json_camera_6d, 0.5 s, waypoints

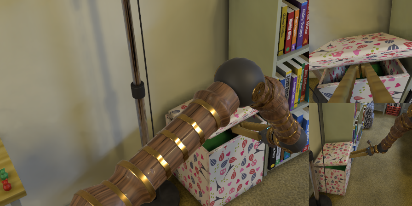R 335 96 1996, -44 -9 89, 83 -41 37, 0. Camera 1832, -9 -76 -65
{"arm": {"position": [0.335, 0.096, 1.996], "rotation": [-0.332, -0.907, -0.258, 0.833, -0.410, 0.371], "gripper": 0.000}}

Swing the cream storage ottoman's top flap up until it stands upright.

{"arm": {"position": [0.311, 0.010, 1.953], "rotation": [-0.380, -0.913, -0.151, 0.834, -0.408, 0.370], "gripper": 0.000}}
